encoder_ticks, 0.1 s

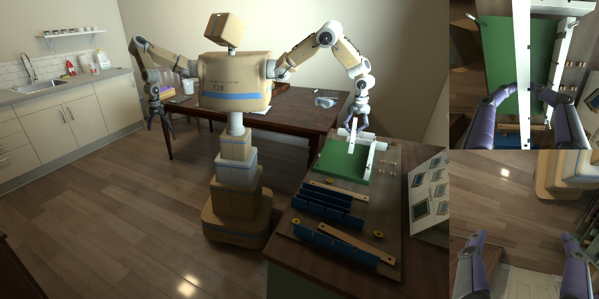R joints -38 136 19 130 -46 9 67, 296 -366 148, 0 0 -100, 0 100 0, 126, tips 0 -74 146, 0 74 147. L joints -30 142 -66 99 19 33 20, 174 660 170, 0 0 -100, 16 99 0, 13, tips 0 14 145, 0 -15 146. Torso joints 519. Base. Camera 1384 407 713, -82 -29 -49, -30 95 -6
1617,3596,2262,3523,1521,2155,2810,126,0,-74,146,0,74,147,1702,3659,1292,3175,2259,2425,2281,13,0,14,145,0,-15,146,519,0,0,2048

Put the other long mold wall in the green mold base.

1617,3596,2262,3522,1521,2156,2810,126,0,-74,146,0,74,147,1755,3713,1319,3277,2196,2400,2249,0,0,-13,130,0,24,121,519,0,0,2048
